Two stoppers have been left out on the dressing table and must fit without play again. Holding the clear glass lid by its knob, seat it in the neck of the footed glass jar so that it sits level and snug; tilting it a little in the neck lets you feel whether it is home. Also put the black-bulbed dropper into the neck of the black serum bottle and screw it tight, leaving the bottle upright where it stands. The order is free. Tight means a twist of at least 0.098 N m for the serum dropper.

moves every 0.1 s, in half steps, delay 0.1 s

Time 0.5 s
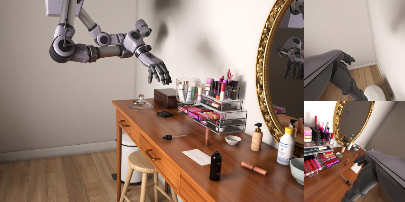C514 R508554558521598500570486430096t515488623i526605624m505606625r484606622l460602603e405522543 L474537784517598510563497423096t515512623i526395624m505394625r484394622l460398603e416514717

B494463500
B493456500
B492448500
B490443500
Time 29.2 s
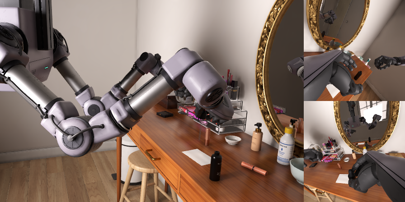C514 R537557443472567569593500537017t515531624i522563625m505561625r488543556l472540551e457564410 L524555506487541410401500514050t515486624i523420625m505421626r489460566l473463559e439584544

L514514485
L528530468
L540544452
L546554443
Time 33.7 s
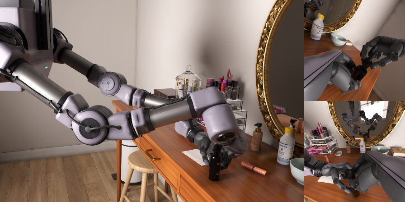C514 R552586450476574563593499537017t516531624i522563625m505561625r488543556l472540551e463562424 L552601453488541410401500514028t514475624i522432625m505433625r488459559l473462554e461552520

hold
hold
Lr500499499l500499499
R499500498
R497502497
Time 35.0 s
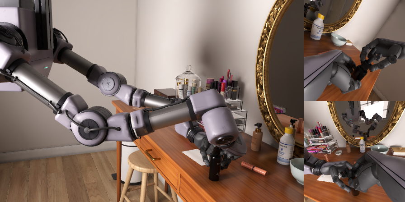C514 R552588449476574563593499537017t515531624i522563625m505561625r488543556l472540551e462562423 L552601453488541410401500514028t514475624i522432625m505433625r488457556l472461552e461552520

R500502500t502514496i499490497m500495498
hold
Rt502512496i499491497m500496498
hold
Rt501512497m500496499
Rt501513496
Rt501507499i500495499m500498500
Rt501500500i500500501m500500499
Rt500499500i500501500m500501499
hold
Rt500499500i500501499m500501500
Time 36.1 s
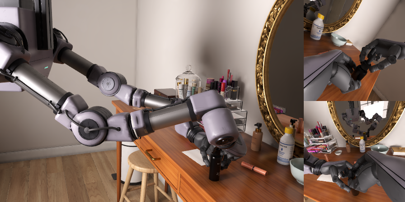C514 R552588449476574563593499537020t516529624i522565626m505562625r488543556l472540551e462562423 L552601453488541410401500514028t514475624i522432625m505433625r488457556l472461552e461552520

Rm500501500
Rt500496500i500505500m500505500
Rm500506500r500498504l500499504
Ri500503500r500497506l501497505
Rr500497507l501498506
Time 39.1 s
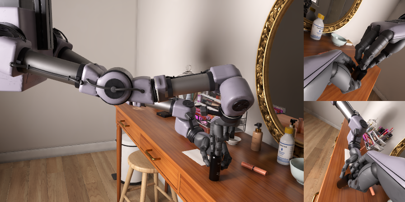C514 R551588451500600500503500600019t515530624i522563626m505564625r489540566l473537559e475538437 L552601453488541410401500514028t515475624i522432625m505433626r488457556l472460551e462551520

R500502500500512500500t501509498i500497499m500498499r500500499l500500499
R500504500500526500500t502520494i500494497m500496497r500500497l500500498
R500506500500546500500t502525492i499490496m500492496l500500497
R500506502500570500500t503521492i499489496m500491496r500500497
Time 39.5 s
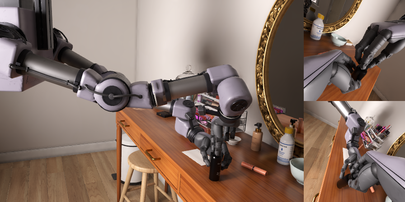C514 R551588451500600500512500599017t515531624i522562625m505563625r489540565l473537558e473544437 L552601453488541410401500514028t515475624i522432625m505433626r488457556l472460551e462551520

R498504501500584500500t503520493i499488496m500490496r500500497l500500498
R498504501500588500500r500500497l500500498 Lt502479494i499512497
R501504502500590500500r500500497l500500498
R501506502500592500500 Lt502480494
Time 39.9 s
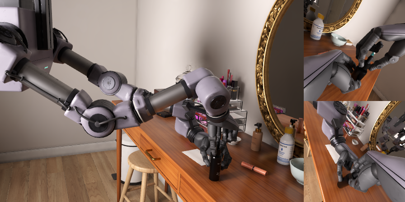C514 R551588451500600500564500577015t514532624i522561625m505563624r489540561l473537555e462564440 L552601453487541410401500514028t515475624i522432625m505433626r488457556l472460551e462551520

R500504502500588500500r500501497l500501498 Lm500510496
R500504502500590500500
R501504502500592500500
R502504500498590500500r500501499l500501498
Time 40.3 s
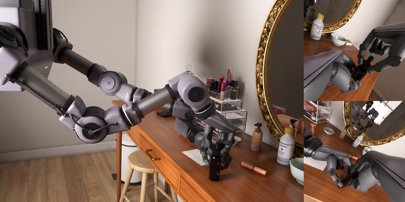C514 R551589451500600501598500521015t514532624i522561625m505562624r488541557l473538553e455571452 L552601453487541410401500514028t514475624i522432626m505433626r488457556l472460551e462551520

R502504500498590501500
R501504502498588501500
R501504502498588501500r500501499l500501499
R502504500498590501500
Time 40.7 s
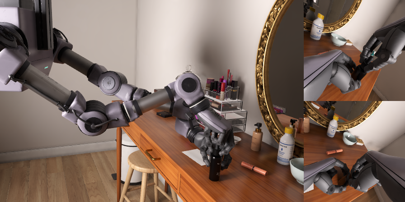C514 R552589452500600501590501456015t514532624i522561625m505562624r488542556l472539551e454568462 L552601453488541410401500514028t514475624i522432626m505433626r488457556l472460551e462551520

R502504500498590500500
R502504500500590500500
R500504500500590502500
R510490502503588497500
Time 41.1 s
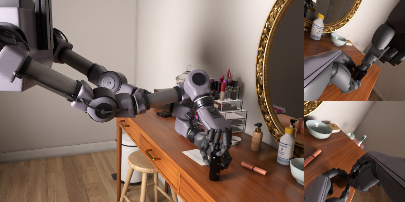C514 R552589452500600501544500410015t514532624i522561625m505562624r488543555l472540551e461557465 L552601453488541410401500514028t514475624i522432626m505433626r488457556l472460551e462551520

R500500500500564500500
R493506496497528503500
Rt504518494i499491497m500492497 Lt502478494i499513496m500511496
Rt504514496i499493498m500494498
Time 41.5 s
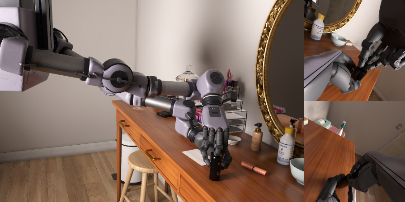C514 R553589451501600500501500400015t514532624i522561625m505562624r488543555l472540551e471534464 L552601453488541410401500514028t514475624i522432626m505432626r488457556l472460551e462551520

Rt504517495i499491498m500493498
Rt501509498i500495499m500496499
Rt499500500i500499500m500499500
R498502500t499500500i500500499m500501500
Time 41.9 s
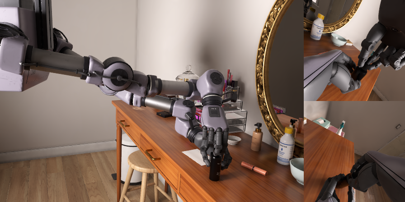C514 R552589451500600500501500400016t515531624i522562626m505563625r488543555l472540551e471534464 L552601453488541410401500514028t514475624i522432625m505433626r488457556l472460551e462551520

R498500500500498500500t500500499i500501499
R500500502500486500500t500500499m500501499
R500500502500470500500t500499500i500501500m500501500
R500500502500452500500t500495500i500505500m500505500r500500501
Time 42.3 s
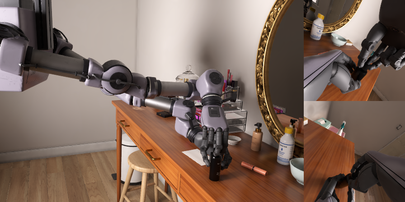C514 R552589451500600500505500400019t515529624i522563625m505564625r488543555l472540551e470538465 L552601453488541410401500514028t514475624i522432625m505433625r488457556l472460551e462551520

R500500502500432500500i501506500m500506500r500498505l500499504 Lt504477493
R498500500500414500500m500504500r500499505l501498506
R498500500500400500500m500501501r500499505l501498507
R498500500500392500500r500499505
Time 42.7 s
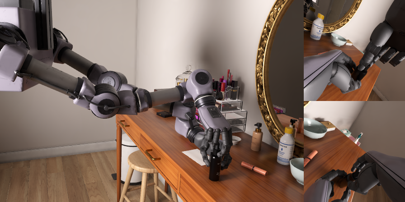C514 R552589452500600501550501414030t515525624i522569625m505570624r488541560l473539554e460558465 L552601453488541410401500514028t515475624i522432625m505433625r488457556l472460551e462551520

R498498500498388500500r500499505l500500503
R498498500499388498500t500500501
R498498500500388498500
R500498498500388500500
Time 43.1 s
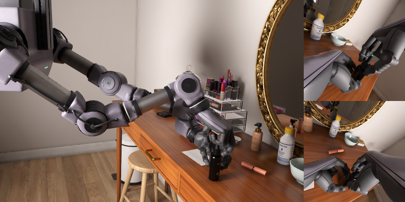C514 R552589452500600500597500477030t515524624i522569625m505569625r489540565l473538559e453570460 L552601453488541410401500514028t515475624i522432625m505433625r488457556l472460551e462551520

R500498498500388500500
R500496498502388500500
R499498498501386502500
R500496498501388502500
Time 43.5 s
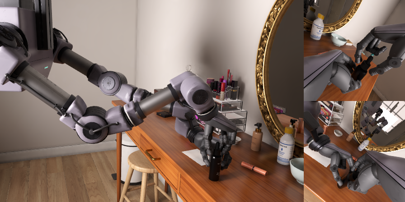C514 R551589452500600499583500556030t515524625i522569625m505569625r489540566l473538559e458569445 L552601453488541410401500514028t515475624i522432625m505433625r488457556l472460551e462551520

R500496498504408501500
R499496498504436501500
R499500498501450502500
R500500498500454502500
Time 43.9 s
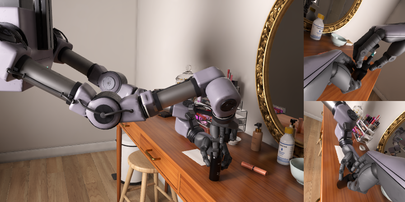C514 R551589451501600500530500595030t515524625i522569625m505569625r489540566l473538559e469554437 L552601453488541410401500513028t515475624i522432625m505433625r488457556l472460551e462551520

R500496498500456500500
R500498500500474500500 Lt502478494i499511497m500510497
hold
hold
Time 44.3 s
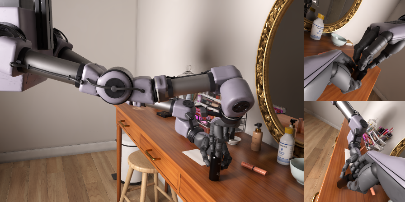C514 R551588451500600500502500600030t515524625i522569625m505569625r489540566l473538559e476536437 L552601453488541410401500514028t515475624i522432625m505433625r488457556l472460551e462551520

R498500500t500502500i500501501m500499500
Rt500505500i500498501m500496500
R498498500t500506500i499494500m500495500
R498498501500502500500t500506500i499493500m500495500 Lt502479494m500509497
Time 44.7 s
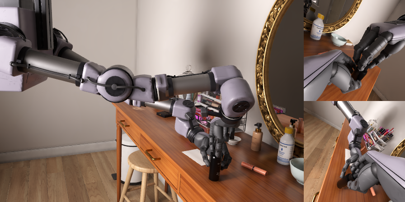C514 R551589451500600500502500600027t515527625i522569626m505568625r489540566l473538559e476536437 L552601453488541410401500514028t515475624i522432625m505433626r488457556l472460551e462551520

Rt500505500i499494500m500495500
R500500500500502500500t501502499i500499499m500499499
R500502500t501511497i500496499m500495498r500500499l500500499
R500504500500512500500t502519493i499493497m500492496r500500497l500500497
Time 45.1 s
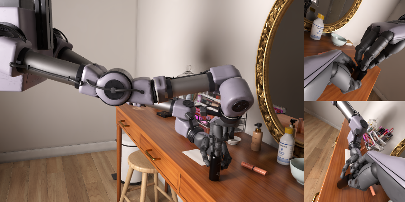C514 R551588451500600500503500600018t515530625i522563626m505564626r489540566l473538559e475538437 L552601453488541410401500514028t515475624i522432625m505433626r488457556l472460551e462551520

R500504500500526500500t502522492i499490497m500489496
R498506501500546500500m500489495r500500497l500500498
R500506502500568500500t503521493i499490497m500488495r500500497l500500498
R500504502500582500500l500500498
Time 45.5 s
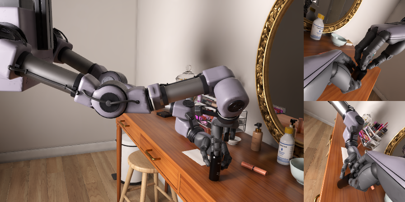C514 R551589451500600500521500598015t514533624i522561625m505564625r489540562l473538556e471550437 L552601453488541410401500514028t515475624i522432625m505433626r488457556l472460551e462551520

R500504502500588500500t503521492r500500497l500500498
R500504502500584500500
R500504502500576500500i499491497r500501497l500501498
R502504500500574500500
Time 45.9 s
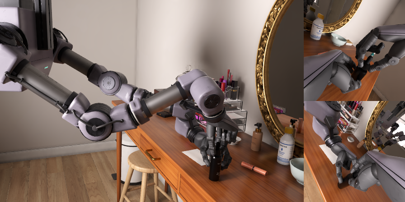C514 R551589452500600500573500568015t515533624i522561625m505564625r489540559l473538554e460567442 L552601453487541410401500514028t515475624i522432625m505433626r488457556l472460551e462551520

R502504500498574500500
R500504500498572500500r500501499l500501498
R500504502498570500500
R500504500498560500500
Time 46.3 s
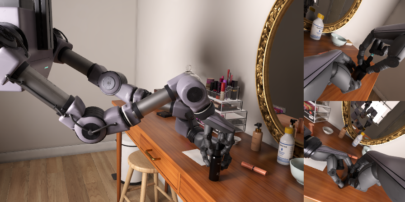C514 R551589452500600500598500521015t515533624i522561625m505564625r488541557l473539552e454572452 L552601453487541410401500514028t515475624i522432625m505433626r488457556l472460551e462551520

R500500500500478500500 L500500500
hold
hold
hold
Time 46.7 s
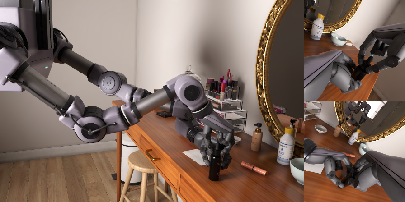C514 R551589451500600500599500517015t515533624i522561625m505564625r488542556l472540551e454572453 L552601453488541410401500514028t515475624i522432625m505433626r488457556l472460551e462551520

hold
R500502498500502500500t500514496i500494498m500491497r500501499l500501500
R500502500500506500500
R501502502500512502500
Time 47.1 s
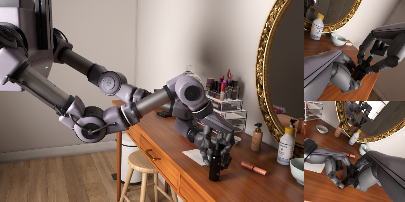C514 R551589452500600500599500517015t515533624i522561625m505564625r488542556l472540551e454572453 L552601453488541410401500514028t515475624i522432625m505433626r488457556l472460551e462551520

R501504502500522502500t500515495 L500500502
R500504500500536500500t501518494
R500504502500552500500t502520493i500493498m500490496
R500504500500564500500t503522492i499492497m500488495
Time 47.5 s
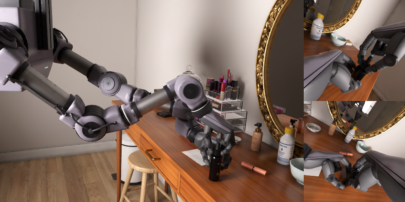C514 R552589452500600500600500501015t514532624i522561625m505564625r488543555l472540551e453571456 L552601453488541410401500514028t515475624i522432625m505433626r488457556l472460551e461552520

R502504500500566500500
R500504500498568501500
R500502500498568501500 Lt501480494i499511497m500510496
R501502502500556500500
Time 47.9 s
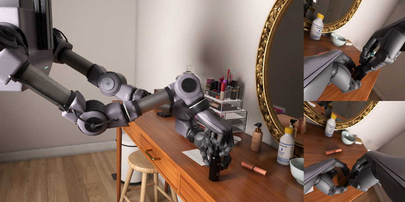C514 R552589451500600500589500454015t514532624i522560624m505563625r488543555l472540551e454568463 L552601453487541410401500514028t515475624i522432625m505433626r488457556l472460551e461552520

R500502500500532500500
Rt503520493i500494498m500489496
Rt503522492i499493498m500488495
Lt503479494
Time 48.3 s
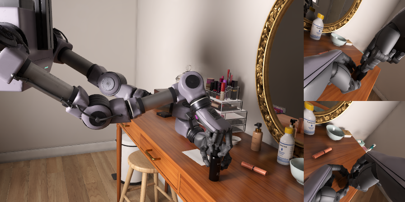C514 R552589452500600500574500433015t514532624i522561624m505563625r488543555l472540551e456565465 L552601453487541410401500514028t514475624i522432625m505433626r488457556l472460551e461552520

Rt502514496i500495499m500493498
Rt500502500i500499500m500499500
Rt500499500i500500499m500501500
R500500500500498500500i500501500
R500498500500490500500t500500499i500501500m500501500
R498498500500470500500t500499500i500501500
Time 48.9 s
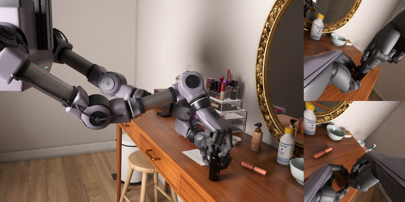C514 R552589452500600500575500434019t514530624i522562625m505565625r488543555l472540551e456565465 L552601453488541410401500514028t514475624i522432625m505433626r488457556l472460551e461552520

R498500500500446500500t500496500i500504500m500504500
R498500500500418500500t501493500i501507500m500505500r500498504l500498503
R498500500500400500500t501495500r500499505l500499504
R498498500500394500500i500503500m500501500r500499505l500499504
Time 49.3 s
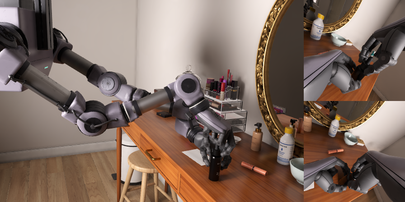C514 R551589452500600500597500475029t514525624i522568625m505570625r488542558l472539553e453569462 L552601453488541410401500514028t515476624i522432625m505433625r488457556l472460551e461552520

R500498500502406499500m500499500r500499506l500499505
R500496500502450499500
R500498500502484500500r500499504l500499503
hold
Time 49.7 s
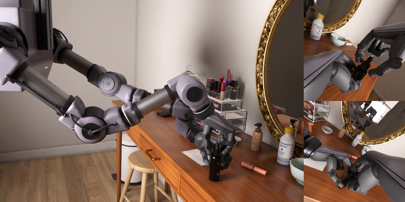C514 R551589452500600500596500527031t515524624i523570625m505569625r489540564l473538558e455571451 L552601453488541410401500514028t515476624i522432625m505433625r488457556l472460551e461552520

hold
R500500498t500503500i500499500m500497500
R500498498t500506500i500495500m500495500
R500498498500502500500t500509500i499492500m500495500
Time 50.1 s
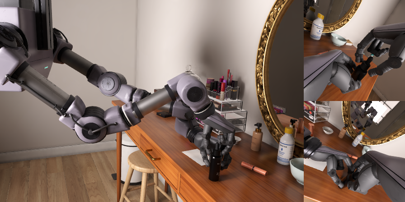C514 R551589452500600500596500527028t515525624i522569625m505568625r489540566l473538559e455571451 L552601453488541410401500514028t515476624i522432625m505433625r488457556l472460551e461552520

Rt500504500i499491500m500495500
R500500500500502500500t500499500i500496500m500495500
R500502500500502500500t501503499i500501500m500499499
R502502500500508500500t501513497i500498499m500496498r500500498l500500499
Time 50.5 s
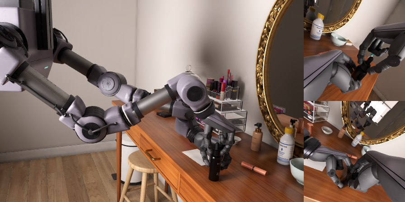C514 R551589451500600500597500526019t515528625i522562625m505562626r489540566l473538559e455571451 L552601453488541410401500514028t515476624i522432625m505433625r488457556l472460551e461552520

R500504500500522500500t502519495i500495498m500494497r500500497l500500497
R500504500500534500500t502516495i500494498r500500497
R500504502500544500500t502517495i499493498m500492497r500500497l500500498
R502504500500548500500t502519493i499492497m500491496r500500497l500500498
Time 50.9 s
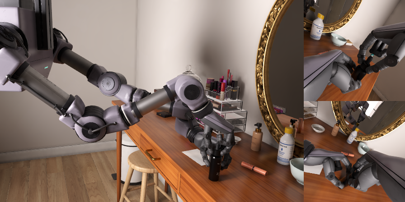C514 R552589451500600501600500507016t515532624i522562625m505563625r489540563l473538556e454571454 L552601453488541410401500514028t515475624i522432625m505433625r488457556l472460551e461552520

R501504502500546500500t502521492i499491497m500489495r500500497l500500498
R500502500498542500500m500490496r500501497l500500498
R500504500498540501500r500501497l500501498
R502504500500540502500l500501498
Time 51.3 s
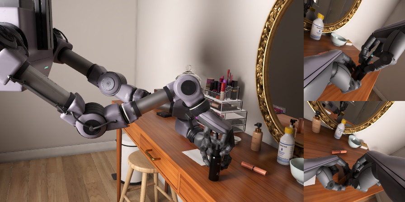C514 R552589451500600500597500475015t514532624i522561624m505563625r488541559l473538554e453570460 L552601453487541410401500514028t515475624i522432625m505433625r488457556l472460551e461552520

R502504500500540500500
R500504500500540500500r500501499l500501498
R500504500500538500500
R500504500500540500500
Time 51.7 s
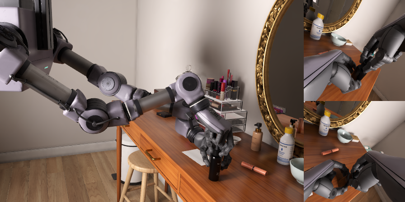C514 R552589452500600500585500448015t513532624i522561624m505563625r488542557l472539551e454568463 L552601453487541410401500514028t515475624i522432625m505433626r488457556l472460551e461552520

R500504500500540500500t505521493r500501499l500501500
R500504500500540502500
R500504500500540502500
R500504500500540500500t507521493
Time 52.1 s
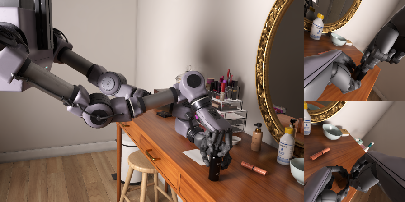C514 R552589452500600500567500426015t512532624i522560624m505563625r488543556l472540551e457564465 L552601453487541410401500514028t515475624i522432625m505433626r488457556l472460551e461552520

R500504500500540500500
R498504500500540502500
R499504498500542502500
R499504498500536500500i500495498m500488495
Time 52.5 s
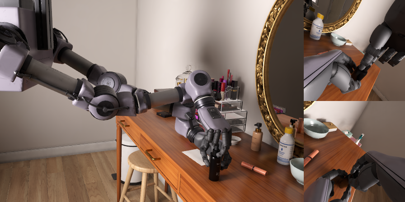C514 R552589451500600500542500409014t514533624i522559624m505564625r488543556l472540551e461557466 L552601453487541410401500514028t514475624i522432625m505433626r488457556l472460551e461552520

R498504500500526500500
R498504500501518502500
R498504500501514502500
R496504499500514500500t502518493i500497499m500487494 Lt504478494
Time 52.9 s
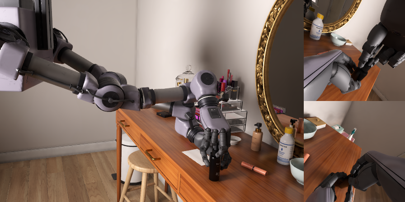C514 R553589451500600500525500403011t517535624i521557623m505564625r488543556l472540551e465550465 L552601453487541410401500514028t514476624i522433625m505433626r488457556l472460551e461552520

R496504501500514500500
R498504501502510500500
Rt500516494m500486495
R498504501501502502500
